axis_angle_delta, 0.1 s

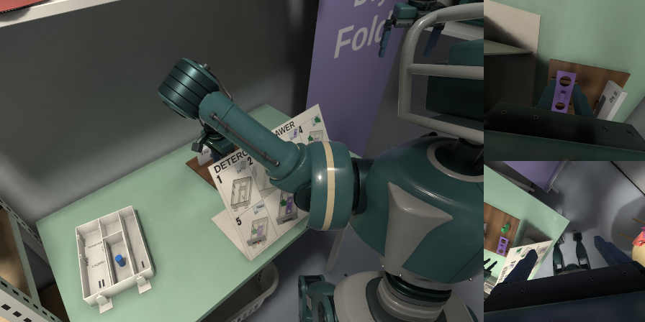R 467 -45 413, 0 0 -100, 0 -100 0, 110. L 312 481 111, 0 0 -100, 71 71 0, 32. Base. Camera -355 325 761, 72 9 -69, 8 -100 -5

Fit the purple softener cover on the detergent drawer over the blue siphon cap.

right position: 0.0 0.0 0.0; rotation: 0.66 0.74 -0.12 0.1
left position: 4.2 -3.3 -0.3; rotation: 0.08 -0.23 0.97 2.1
base: 0.0 0.0 0.0
